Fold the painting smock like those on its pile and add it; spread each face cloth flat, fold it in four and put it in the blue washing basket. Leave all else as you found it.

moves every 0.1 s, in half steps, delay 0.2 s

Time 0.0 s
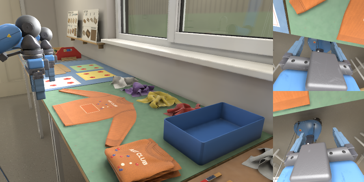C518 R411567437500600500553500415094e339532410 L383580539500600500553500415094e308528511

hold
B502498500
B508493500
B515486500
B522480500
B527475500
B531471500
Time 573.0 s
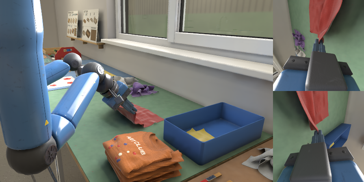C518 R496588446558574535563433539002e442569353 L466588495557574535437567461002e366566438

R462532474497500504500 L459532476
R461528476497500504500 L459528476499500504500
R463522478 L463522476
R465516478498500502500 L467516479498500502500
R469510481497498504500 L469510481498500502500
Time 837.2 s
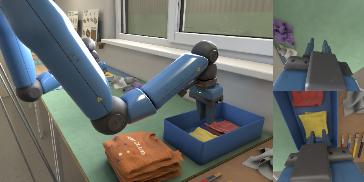C518 R557582415517597515553504415026e482558375 L458587517526595516419531450031e394568457

B500505500
B500513500
R498498502 B500522500
B500531501
B500539501
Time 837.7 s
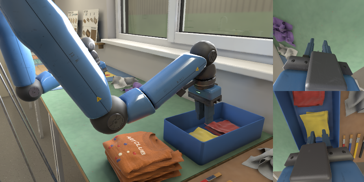C518 R556582417517597515553504415026e480558378 L457587519526595516419531450031e392568459

B500546501
B500551501
B500555501
B500558501
B500560501
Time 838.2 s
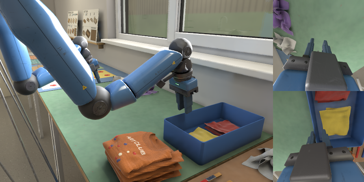C518 R543582439517597515553504415026e469558397 L443587541526595516419531450031e380568478

B500559501
B500558501
B500556501
B500552501
B500546501
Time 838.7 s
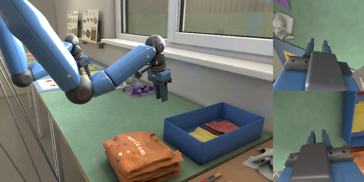C518 R525582468517597515553503416026e451558425 L425587569526595516419531449031e363568506

B500540500
B500533500
B500525500
B500516501
B500507500
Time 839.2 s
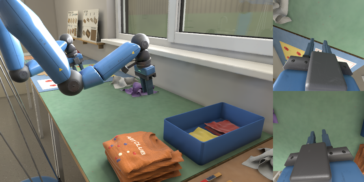C518 R513582488517597515554503416026e438558446 L413587589526595516420531449031e350568527

hold
hold
hold
hold
hold
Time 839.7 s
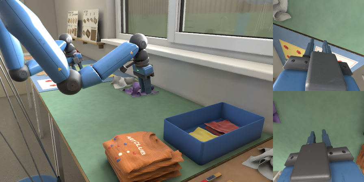C518 R512582490517597515553504416026e436558450 L412587591526595516420531449031e347568530

hold
hold
hold
R500500502500498500500 L507500497
R497500508498494500503 L512500498
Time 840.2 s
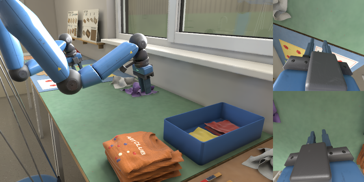C518 R511582490517597515554504416026e436558450 L411587591526595516420531449031e347568530

R494502513496488497500 L521500497500500502500
R491502519496482497500 L529500495498500502500
R490504525494478499500 L538500492498500502500
R490504527494476497500 L546500491497502504500
R487506530494472497500 L552500490497502504500
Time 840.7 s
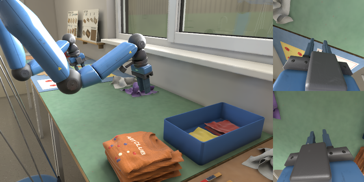C518 R510582493517598514561501421029e436558451 L416587590525596516419530449031e350568532

R484506534492468497500 L555500489498500502500
R486506538492466497503 L557500489495500503500
R484506538492466497500 L558500489
R484506538492466497500 L559502487497500504500
R486508538494466499500 L555502487497502504500
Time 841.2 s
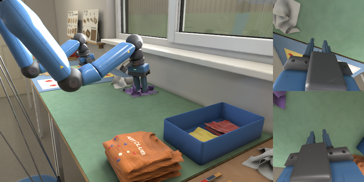C518 R506584503516598512582494444029e435557455 L432588587521597512418525449031e360566537

R486508536494468499500 L551500488497502504500
R486506536494470499500 L547500487495500503500
R486508536496468499500 L545502487
R486510538496468499500 L542506489498500502500
R485512540496468499500 L543508487497500504500
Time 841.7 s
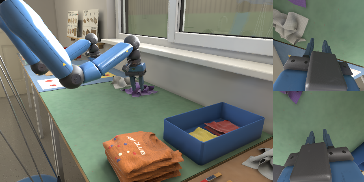C518 R502587513513599510596490472032e435556460 L446588584518598509417520448031e371562541

R485514544496466501500 L545510485495500503500
R486516546496464501500 L543512485495500503500
R486516546496464499500 L541514486495502505500
R487518544496464499500 L541516486
R487518544496466501500 L539516486497500504500
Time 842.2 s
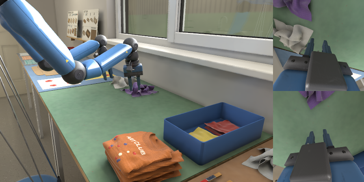C518 R498591525510599510599490506032e436553466 L459592580514599506416515448031e380557543

R487516540496470501500 L535516485497500504500
R492516537496472501500 L532516489495500503500
R493516529496476501500 L528516492495500503500
R496516526498480500500 L525514494
R497516520500486500500 L519514493500500502500
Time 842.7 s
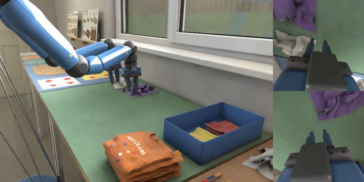C518 R495596537506600508593492535032e437548474 L469596577510599502415510448031e389551544

R497514518500488502500 L515514494499500504500
R499516516498488502500 L515514496
R502518514498490502500 L514514498498500502500
R500516512498492502500 L511514498
R500514510500494502500 L511512498
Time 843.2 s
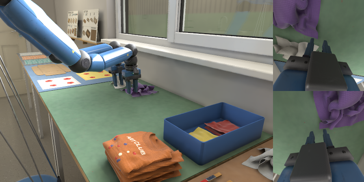C518 R495601542504600506588493548032e439544478 L474601575507600501415507448031e395547545

R501508506500494500500 L507510497500500502500
R500506502 L504506499
R500502502
hold
hold
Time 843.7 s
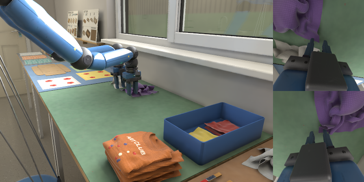C518 R495604544503600506585495552032e441541481 L476604575506600500415505448031e398544545

hold
R500502500 L500502500
R500506502498500502500 L502506500
R502510502 L502512500
R502512502498500500500 L500514498500500502500
R500512502 L500512498
R500508502 L502508500502500500500
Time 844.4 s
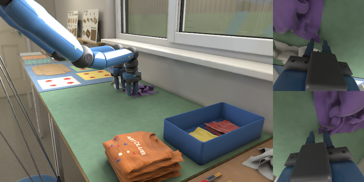C518 R495605545502600505585496552032e442539482 L476605575506600500415505448031e398544546

R500504500498500500500 L500504500
hold
hold
hold
R500500500 L500500500
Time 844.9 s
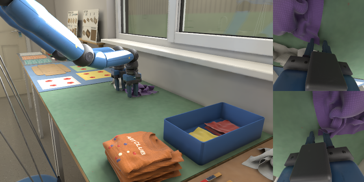C518 R495607545503600503585496552032e442538483 L476607575505600501415505448031e399543545

R500502500 L500502500
R500504500 L500504500
hold
R500502500500500500494 L500502500500500500494
R500502500 L500504500
L498506500
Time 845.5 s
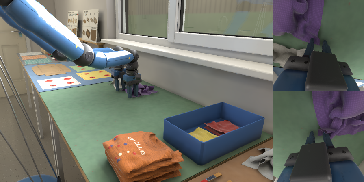C518 R495608545502600503585496552032e442538483 L477608575505600501415505448031e399543545

R500504500
hold
R500506500
R500506500500500500494 L502506500500500500494
hold
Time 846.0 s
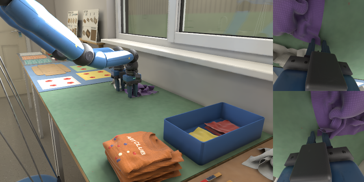C518 R495608545503600503585496552026e442538483 L476608575505600501415505448026e399543545

R500506500500500500497 L502506500500500500497
R500508500500500502490
R500508500500500502496 L500506500498500500495
L500508500
R500506498 L500508500500500500500
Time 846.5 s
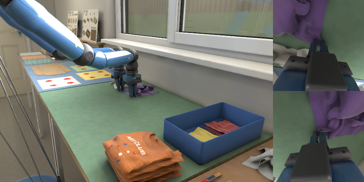C518 R495608545503600504585496552011e442538483 L476608575505600501415505447013e400543545

hold
R500506498500500500495 L500508500500500502496
hold
L498508500
hold
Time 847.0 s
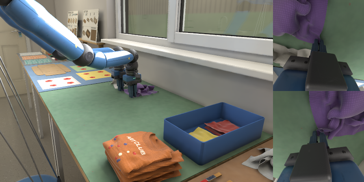C518 R495608545503600504585495552013e442538483 L477608575505600501415505447007e400543546

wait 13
R500506498
hold
hold
hold
hold
hold
hold
hold
hold
hold
hold
hold
R500508500
hold
R500506498
hold
L498510500
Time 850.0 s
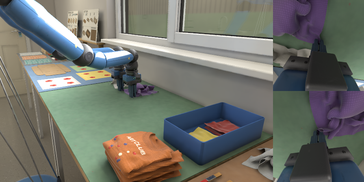C518 R495608545503600504585495552008e442538483 L477608575505600501415505447008e400543546

hold
R500508500 L498508500
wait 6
L498510500
hold
L498508500
hold
hold
L498510500
R500506498
L498508500
R500508500
hold
R500508498
hold
L498510500
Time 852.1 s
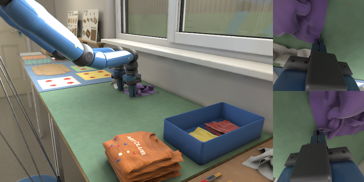C518 R495608545503600504585495552008e442538483 L477608575505600501415505447007e400543546

hold
L498508500
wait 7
R500506498 L498506500
hold
R500504500 L498504500500500500495
R500500498 L498500500
R500492498 L498492500500500500500
R503486496500500498500 L498484500500500498500
R503476496503500494495 L498476500503500496500
R499472494503500494500 L498470500503500494500
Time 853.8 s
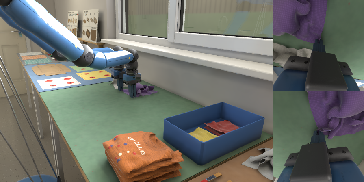C518 R495607545503600504585496552007e442539483 L476608575505600501415505447002e399544545

R499476496503500494500 L498474500503500494500
R500482498 L498482502
hold
hold
hold
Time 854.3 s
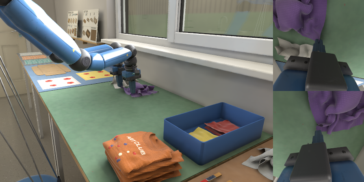C518 R496601544507600506585491552000e439543480 L476601575509600503415509448002e396546544

hold
R498500500500500500511
R500502500500502500521
R500504500500504502500
R500504500500504502526
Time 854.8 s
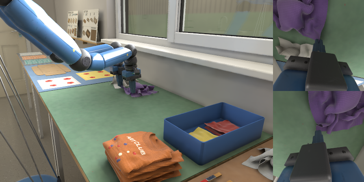C518 R496601544507600506585491552000e439543480 L476601575509600503415509448002e396546544

R500506500
R500508500500502502500
R498510500500504502500
R498512500
R500516502500502502500
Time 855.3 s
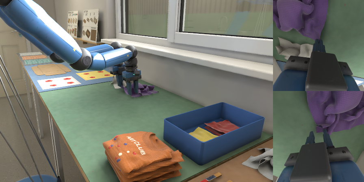C518 R496603544506600506586492550032e440542480 L476601575509600503415509448002e396546544

R500516502
R500512500
R500508500498500500500
hold
R498500500
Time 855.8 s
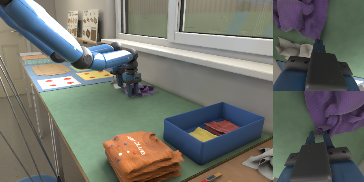C518 R496607544504600505587494548032e441541481 L476601575509600503415509448002e396546544

hold
hold
R500500500
R500504500
R500506500
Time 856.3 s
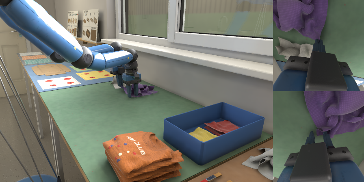C518 R496607544505600504587494548032e441540482 L476601575509600503415509448002e396546544

R500506500
R500508500502500500495
hold
hold
hold
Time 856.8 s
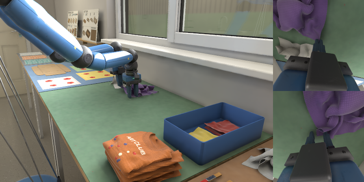C518 R496608544504600505587494548032e441540482 L476601575509600503415509448002e396546544

R504508503
hold
R504508503500500498493
hold
R506506503502500498493
hold
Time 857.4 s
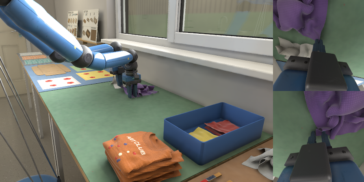C518 R495608544504600504588495548022e441539482 L476601575509600503415510448002e396546544

R502506500502500500494
hold
R500506498500500500497
hold
hold
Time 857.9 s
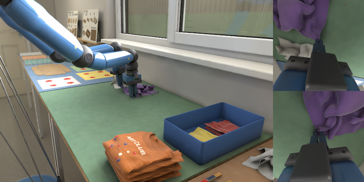C518 R496608545504600505588494548010e441539482 L476601575509600503415509448002e396546544

hold
R498508498
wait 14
R498506498
hold
R498508498
hold
hold
hold
hold
hold
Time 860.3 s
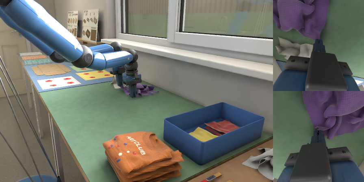C518 R496608545505600505588494548006e441540482 L476601575509600503415509448002e396546544

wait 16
R498506498
hold
R498508498
hold
hold
hold
hold
hold
hold
hold
hold
hold
hold
hold
hold
hold
R498506498
hold
R498504498 L500498500
R498502498
R498500498
R498494498500500500495 L500498500
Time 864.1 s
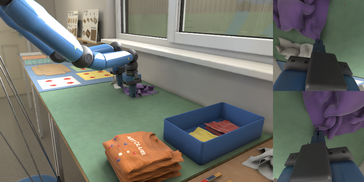C518 R496608545504600505588494548005e441540482 L476601575509600503415509448002e396546544

R500486498502500498500 L500496500
R501478496503498496500 L500492500502500498500
R499474494503498494500 L498492498
R499472494503498494500 L498490498502500498500
R499470492503498494500 L498488498503500496500
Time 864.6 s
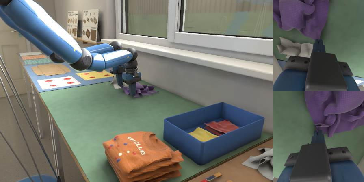C518 R496604544506600506587492548003e440542480 L476600575510599504415510448002e396546544

R499466492503498494500 L498484498503500496500
R499466492503498492500 L498478500503500494500
R502464490504498490500 L496470499505500493500
R500462490504498490500 L494466499507500493500
R500458488506498491500 L494460497508500491500
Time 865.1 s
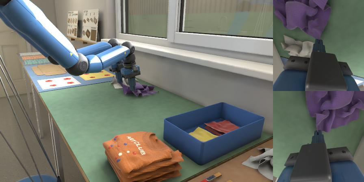C518 R496596542512599509585484550002e437547476 L476595575514599507416515448002e394548543

R502458488506498489500 L496456497508500489500
R502456488504498487500 L496454497508500489500
R500456488504498487500 L494454497508500489500
R500456488506500489500 L494452499508500489500
R502456488506500489500 L494454499508500489500
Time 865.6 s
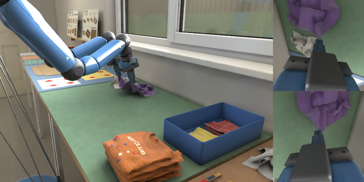C518 R496584538523596515582473550002e433551472 L474583574523596514418527449002e390552541

R502454488506500487500 L494456497508500487500
R502456490508500487500 L496456499508500487500
R502454490508500487500 L496454499508500487500
R502454488508500487500 L494454499508500487500
R500454488508500485500 L494454501508500485500
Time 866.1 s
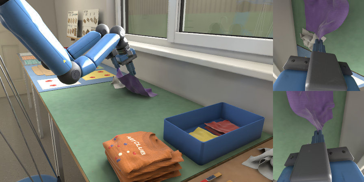C518 R496571535534592521578460548002e430554469 L473570574534592521422540452002e387555539

R500454490508500485500 L494454501508500485500
R502452490508500487500 L494454499508500487500
R502454490508500487500 L494454499508500487500
R502458490508500487500 L496456499508500487500
R499460492508500489500 L496458501508500489500
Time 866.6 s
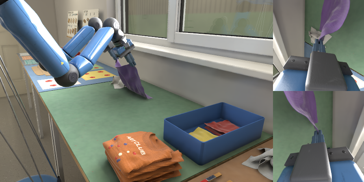C518 R497558532545584528572446544002e428556467 L471558574546584528428554456002e384556537

R499458492506500489500 L496458501506500489500
R501456492506500489500 L494458499506500489500
R499456492506500489500 L494456499506500489500
R500458490506500491500 L494456499506500491500
R499460492506500491500 L496460499506500491500
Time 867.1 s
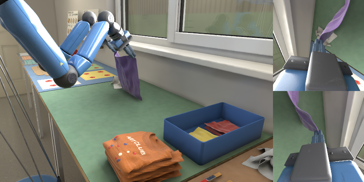C518 R497547530554577534566436540002e427557466 L470546574555577533435564460002e384557537

R501464494506500491500 L496466499505500493500
R499474496 L496474501505500495500
R499484496503500496500 L498482502503500496500
R500492498
hold
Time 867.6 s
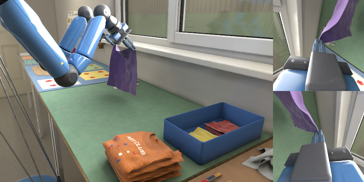C518 R497537528559572537561430538002e428556467 L469537574560571537439570463002e385556537

hold
hold
hold
hold
hold
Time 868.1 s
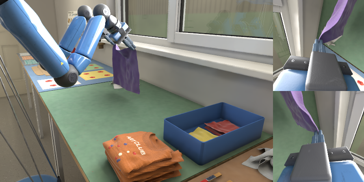C518 R497537528560571537560430537002e428556467 L469536574560571537439570463002e385556537

hold
hold
hold
hold
hold
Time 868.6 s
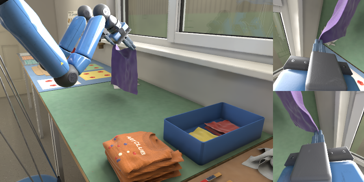C518 R497537528560571537560430537002e428556467 L469536574560571537439570463002e385556537

hold
hold
hold
hold
hold
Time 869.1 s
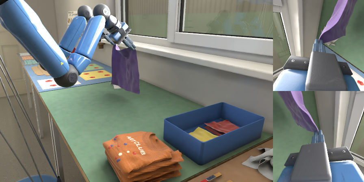C518 R497537528560571537560430537002e428556467 L469536574560571537439570463002e385556537

hold
hold
hold
hold
hold
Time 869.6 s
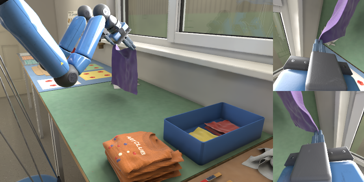C518 R497537528560571537560430537002e428556467 L469536574560571537439570463002e385556537

hold
hold
hold
hold
hold
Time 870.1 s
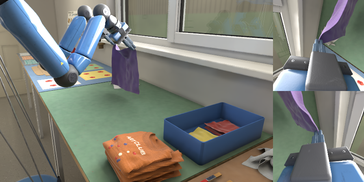C518 R497537528560571537560430537002e428556467 L469536574560571537439570463002e385556537

hold
hold
hold
hold
B500497500
